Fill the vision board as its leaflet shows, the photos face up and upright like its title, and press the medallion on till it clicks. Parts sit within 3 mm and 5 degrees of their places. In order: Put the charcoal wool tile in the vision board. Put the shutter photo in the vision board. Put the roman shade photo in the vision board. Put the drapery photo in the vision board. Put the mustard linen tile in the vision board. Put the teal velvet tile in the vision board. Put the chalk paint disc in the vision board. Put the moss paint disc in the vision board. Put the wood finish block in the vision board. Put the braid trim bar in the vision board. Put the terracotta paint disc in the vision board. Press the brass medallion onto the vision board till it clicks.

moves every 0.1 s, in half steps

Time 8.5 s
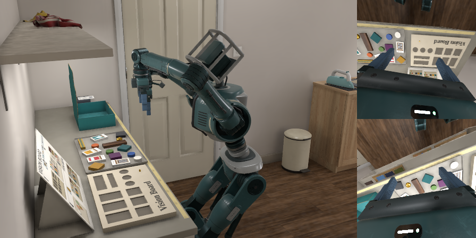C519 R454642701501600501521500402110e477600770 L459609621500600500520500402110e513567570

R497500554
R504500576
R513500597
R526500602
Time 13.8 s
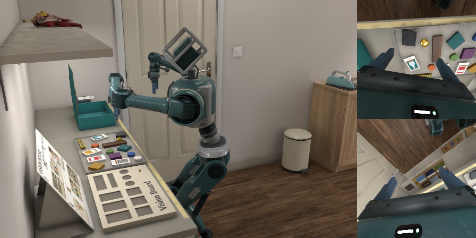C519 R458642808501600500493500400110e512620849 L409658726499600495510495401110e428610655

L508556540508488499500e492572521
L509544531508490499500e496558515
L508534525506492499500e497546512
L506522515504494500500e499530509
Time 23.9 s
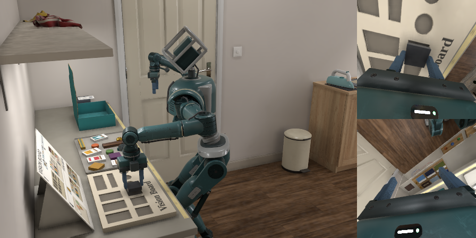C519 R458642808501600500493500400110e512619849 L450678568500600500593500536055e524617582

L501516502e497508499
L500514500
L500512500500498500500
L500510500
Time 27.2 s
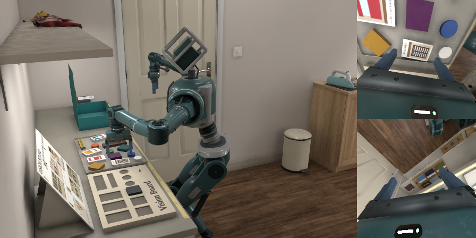C519 R458642808501600500493500400110e512619849 L425676640500600499595500530096e475627585

hold
hold
hold
hold
L499514498501502502500
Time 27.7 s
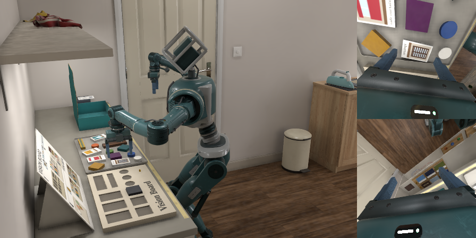C519 R458642808501600500493500400110e512620849 L425677640500600500595500530096e475627585

L499528498
L501536497
L502534499
L500526500
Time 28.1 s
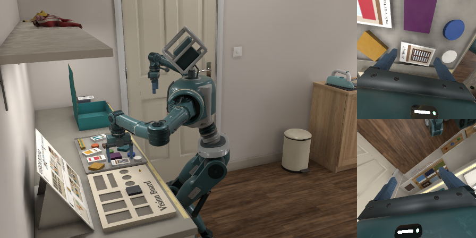C519 R458642808501600500493500400110e512620849 L425683640500600500596500529096e476629585

L500516500
L499508498
hold
L500500500
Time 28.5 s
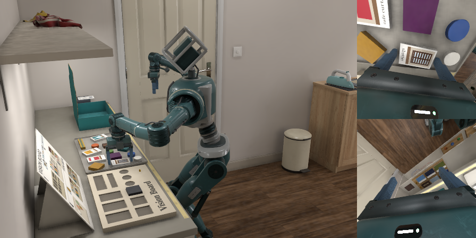C519 R458642808501600500493500400110e512620849 L425686639500600500596500530096e476629585

L501500502500500500483
hold
L500500500
hold
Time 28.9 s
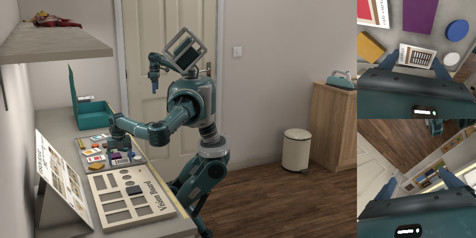C519 R458642808501600500493500400110e512620849 L425686640500600500596500530085e476629585

hold
hold
L500488500500500500490
L500474500
L498460496500496500500
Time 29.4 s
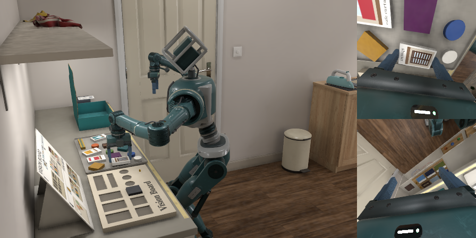C519 R458642808501600500493500400110e512619849 L425682640500600500595500530085e476629585

L501454491500490500500
L501460482500480500500
L502470473500468500500
L501484461500454500500
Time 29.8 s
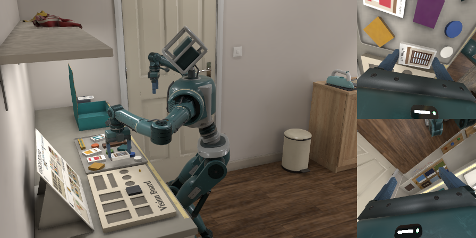C519 R458642808501600500493500400110e512620849 L425674635499600500588500548085e479627584

L501496452500446500500
L502502449499442498500
L502500449499442498500
L502500449500442500500
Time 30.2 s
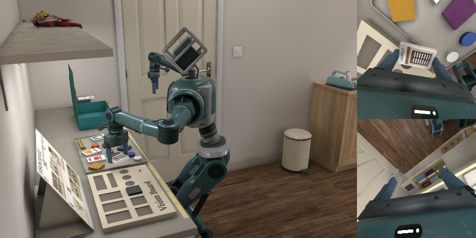C519 R458642808501600500493500400110e512620849 L425674624500600500559500580085e486625582

L502500449498440501500
L502500449498440501500
L502500449500442500500
L504500448500442500500
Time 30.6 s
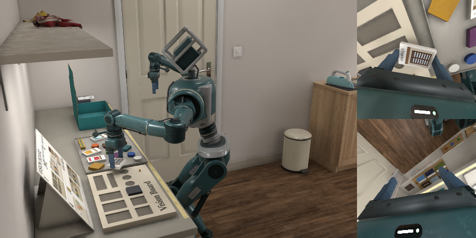C519 R458642808501600500493500400110e512620849 L426674613500600500518500598085e493624580

L504500448500442500500
L502500449498442501500
L502500449497440499500
L502500449499440498500
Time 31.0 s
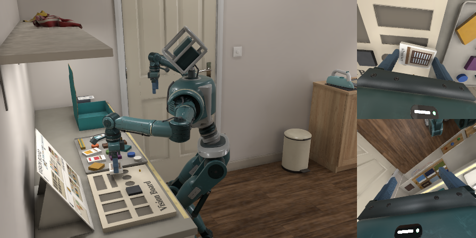C519 R458642808501600500493500400110e512620849 L426674601500600500473500596085e498623580

L502500449500442500500
L502500449500442500500
L504500448498442501500
L504500448498442501500
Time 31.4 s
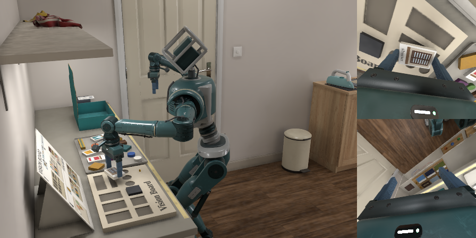C519 R458642808501600500493500400110e512620849 L427674590500600500434500575085e501622580

L502500449500442500500
L502500449500442500500
L502500449498440501500e504504498
L502500449498440501500e501506497
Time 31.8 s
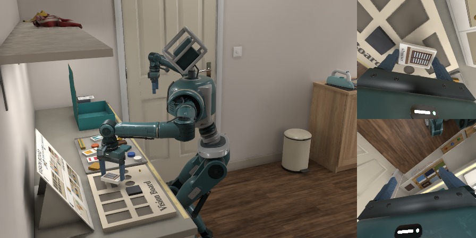C519 R458642808501600500493500400110e512620849 L427674579500600500408500539085e502622579

L502500449500442500500e500504500
L502500449500442500500
L502500449499442498500
L504500453497446499500
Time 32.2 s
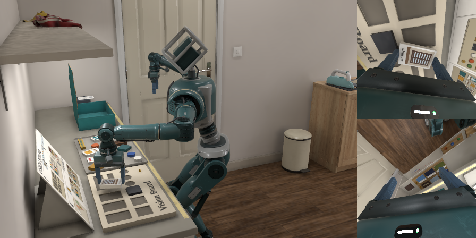C519 R458642808501600500493500400110e512620849 L427674568500600501400500496085e502622579

L503500457498450501500
L502502464498460501500
L501504471500468500500
L500506480500478500500
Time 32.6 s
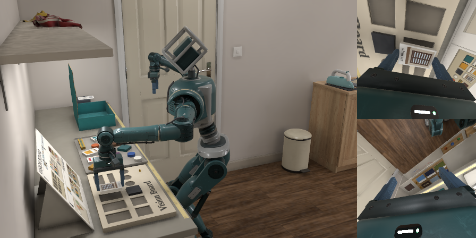C519 R458642808501600500493500400110e512620849 L428675561500600500405500467085e501622579

L500508489500488500500
L500508496
L500508500
L500508500500500500500
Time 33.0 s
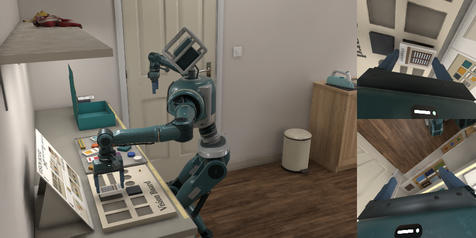C519 R458642808501600500493500400110e512620849 L428677560500600500407500464085e500622579

L500508500
hold
L500502500
hold
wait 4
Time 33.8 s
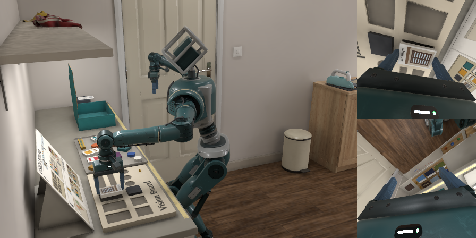C519 R458642808501600500493500400110e512620849 L428677560500600500407500464085e500622580

L500506500
L500512500
L500514500
L498512501
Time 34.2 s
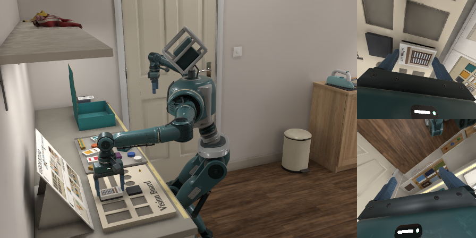C519 R458642808501600500493500400110e512620849 L428680560500600500407500464085e500622580

L500512500
L500512500
L500510500
L500508500
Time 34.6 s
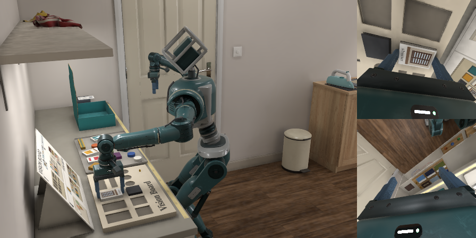C519 R458642808501600500493500400110e512620849 L428682560500600500407500464085e500623580

L500506500
hold
hold
L500502500500502500510
L500500500500502500507
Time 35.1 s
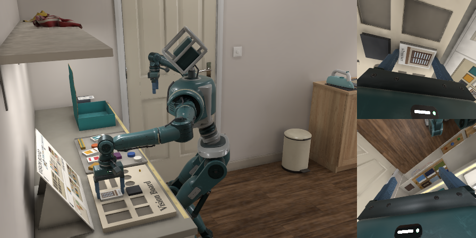C519 R458642808501600500493500400110e512620849 L428683560500600500406500465086e500623580

hold
hold
L500496500
L500488500
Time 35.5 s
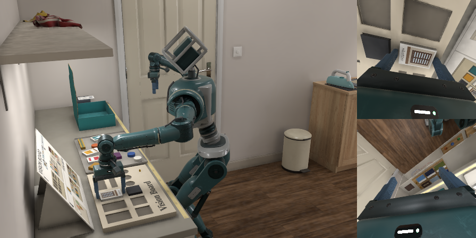C519 R458642808501600500493500400110e512620849 L428682560500600500406500465092e500623580

L499478503
L495470509500502500500
L488470527500508500474
L478476551500516500500
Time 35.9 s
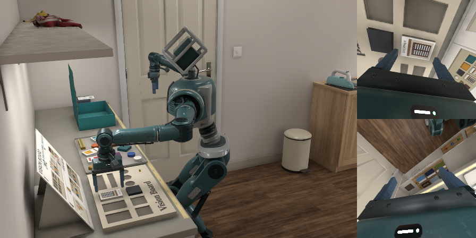C519 R458642808501600500493500400110e512620849 L426676564500600500405500469087e500622580

L470486573500524500500
L461494593500530500500
L456500606502532499500
L454500611502534499500
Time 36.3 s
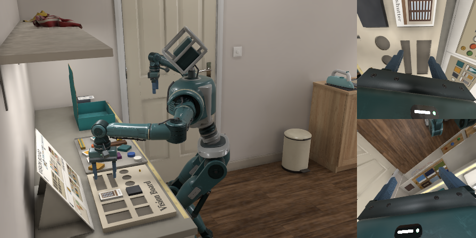C519 R458642808501600500493500400110e512620849 L418675585500600500400500491066e494624580

L454500611500534500500
Re502500499 L454502611500534500500e436508514
L454500611500534500500
L454500611502536499500
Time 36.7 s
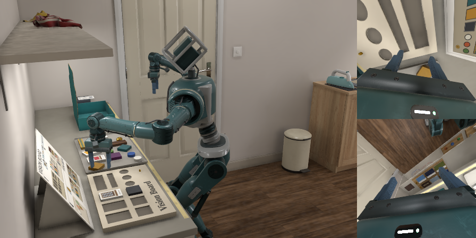C519 R458642808501600500493500400110e512619849 L408675609500600500401500517066e480626583

L456502610502536499500
L455500608500534500500
L455500608501534502500
L456500610501534502500e420506552
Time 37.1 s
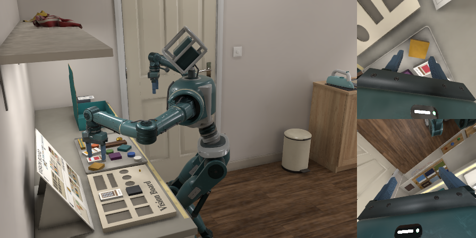C519 R458642808501600500493500400110e512620849 L398675633500600500409500543066e463629591

L456502610500534500500e422500557
L453502609500534500500
L456504606500534500500
L459504598501530502500
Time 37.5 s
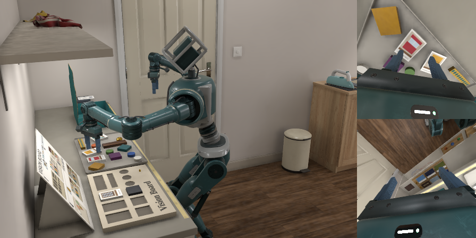C519 R458642808501600500493500400110e512619849 L389675657500600499423501564066e446630606

L466506584501526502500
L473506568502522499500
L479506548500516500500
L487504530501510502500
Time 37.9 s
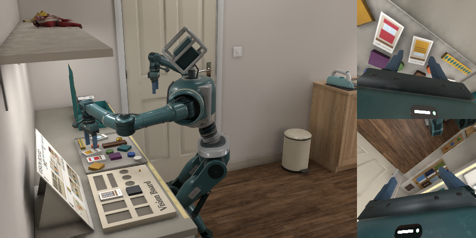C519 R458642808501600500493500400110e512619849 L383677670500600499434501575066e438630618

L494502516
hold
L498500501500500500500
L500500500
hold
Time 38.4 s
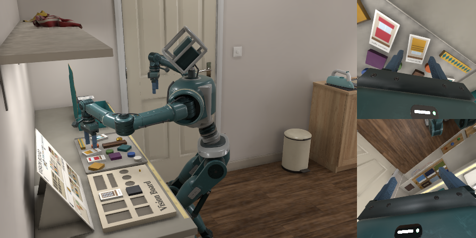C519 R458642808501600500493500400110e512619849 L383677671500600500434500576066e437630620

hold
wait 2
L497514499
L497528497
L499536498
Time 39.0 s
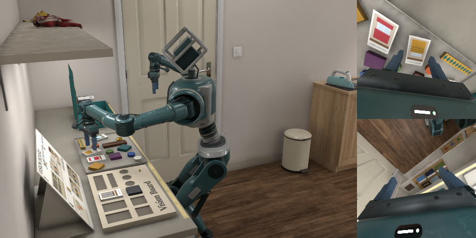C519 R458642808501600500493500400110e512619849 L382680671500600500434500575066e437632620

L500534500
L500526500
L500516500
L500506500
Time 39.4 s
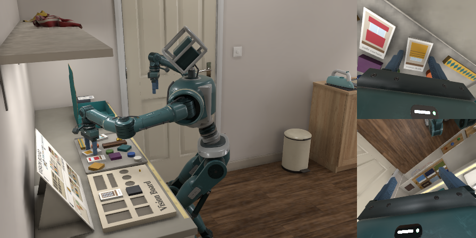C519 R458642808501600500493500400110e512619849 L382685671500600500434500575066e437634620

L500502500
L500500500500500500483
hold
hold
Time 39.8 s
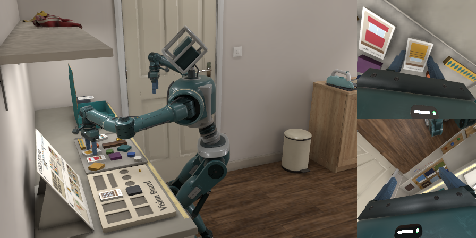C519 R458642808501600500493500400110e512619849 L382686671500600500434500575056e437634620

hold
hold
hold
L500488500500500500490
L499476498
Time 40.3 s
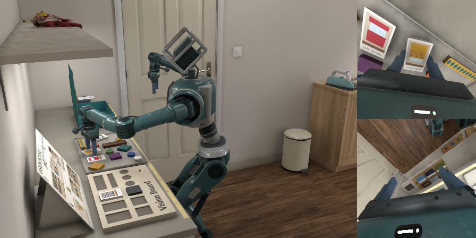C519 R458642808501600500493500400110e512619849 L382684671500600500434500575055e437634620

L501462493
L506456484
L516460461500502500500
L527470436500506500500
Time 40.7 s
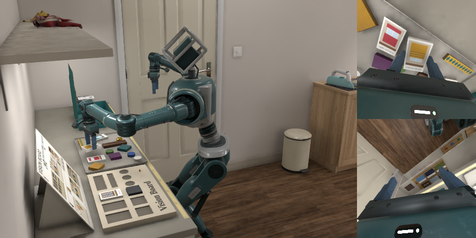C519 R458642808501600500493500400110e512619849 L385675665500600500435500576055e439630616

L538484410502508499500
L544496394502508499500
L548500388500508500500
L547500386499508498500
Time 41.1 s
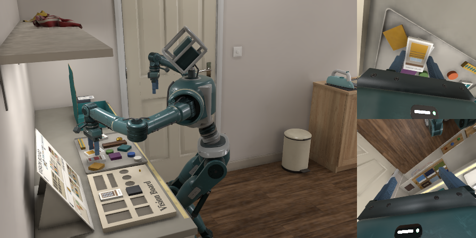C519 R458642808501600500493500400110e512619849 L394674642499600500440499580055e453630599

L547500386499508498500
L547502386499510498500
L547500386500510500500
L546500385500508500500
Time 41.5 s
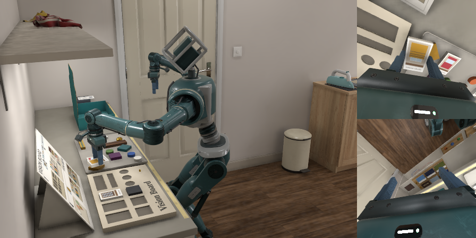C519 R458642808501600500493500400110e512619849 L404674617500600501446499584055e471628587

L549500386500508500500
L549500386500510500500
L547500386500510500500
L546500385497508499500
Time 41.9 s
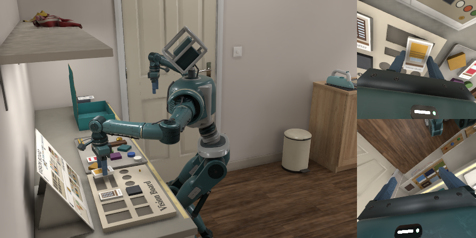C519 R458642808501600500493500400110e512619849 L415674592500600501452499588055e487625581

L546500385497508499500
L547500386500508500500
L547498386500510500500
L547500386498510501500
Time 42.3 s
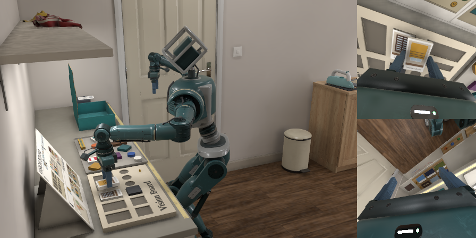C519 R458642808501600500493500400110e512619849 L425674567500600501458499591055e498623580

L546500393498508501500
L542500404497508499500
L533502420499506498500
L526506439500504500500
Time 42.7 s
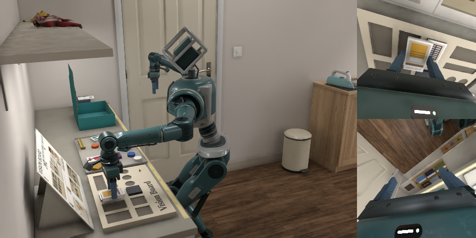C519 R458642808501600500493500400110e512619849 L433675547500600501462499593055e500622580

L516506461498504501500
L509506476
L503508488
L501510497
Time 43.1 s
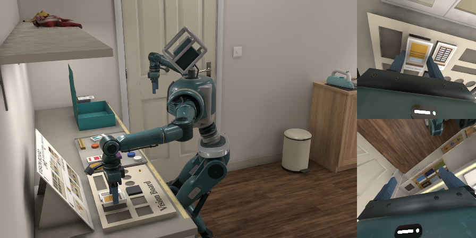C519 R458642808501600500493500400110e512619849 L435677542500600500464500593055e500622580

L500508500
L500506500
L500506500
hold
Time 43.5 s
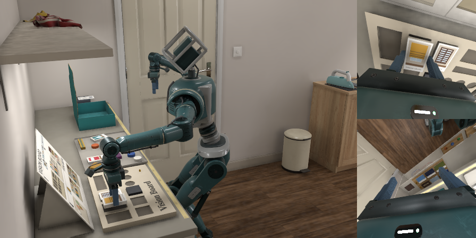C519 R458642808501600500493500400110e512619849 L435678542500600500464500593055e500622580

hold
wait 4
L498504501
L497510499500502500500
L499514498
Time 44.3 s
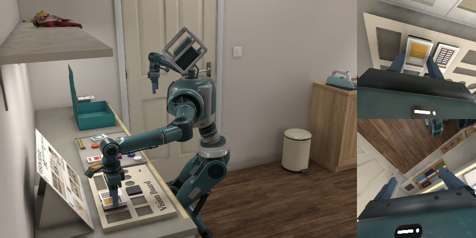C519 R458642808501600500493500400110e512619849 L434679542500600500465500594055e500622580

L500512500
L500512500
L500512500
L500510500
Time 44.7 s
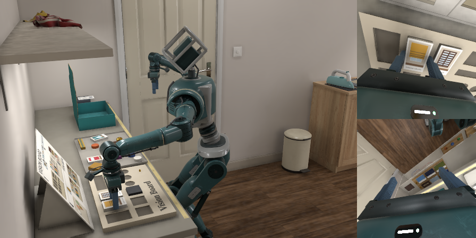C519 R458642808501600500493500400110e512619849 L434682542500600500465500594055e500622580

L500508500
L500506500
L500502500
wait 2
L500500500500500500510
L500500500500500500506
hold
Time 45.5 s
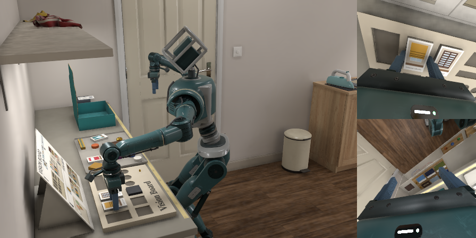C519 R458642808501600500493500400110e512619849 L434683542500600500465500594055e500622580

hold
hold
hold
L500496500
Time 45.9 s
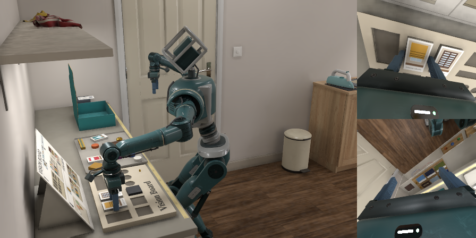C519 R458642808501600500493500400110e512619849 L434683542500600500465500594061e500622580

L500488500
L500478504
L496468510
L491468530500498500505
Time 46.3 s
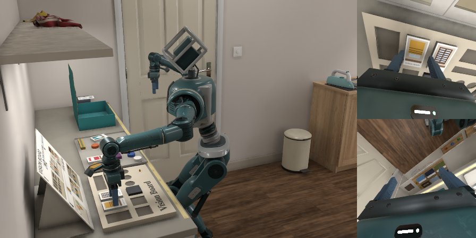C519 R458642808501600500493500400110e512619849 L434677544499600500464500593061e500622580

L482474555500496500500
L474484581502496499500
L466492604502494499500
L463500618500494500500
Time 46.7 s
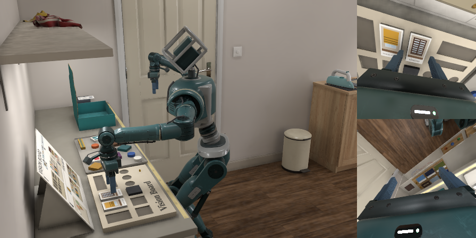C519 R458642808501600500493500400110e512619849 L428674563500600500461500592066e502621579

L463500622500494500500
L461500623502494499500
L461502623502492499500
L461502623502492499500
